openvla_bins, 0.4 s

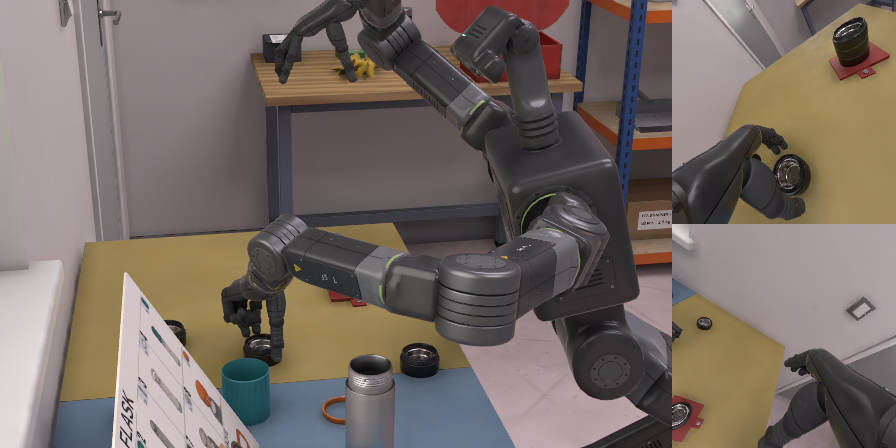R -32 -253 1794, 0 92 38, -100 1 0, 96, tips 15 -12 123, 21 106 124, 4 106 125, -13 107 122, -28 104 102. L -110 174 1584, 1 93 38, 48 33 -81, 72, tips 15 -3 125, 23 -90 125, 6 -90 125, -10 -40 66, -22 -39 59. Base. Camera 794, 0 -93 -38

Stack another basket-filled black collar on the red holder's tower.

128 128 128 128 128 128 255 128 128 128 128 128 128 128 128 128 128 128 128 128 128 128 127 136 129 128 128 128 192 128 128 128 128 128 128 128 128 128 128 128 128 128 128 128 128 128 128
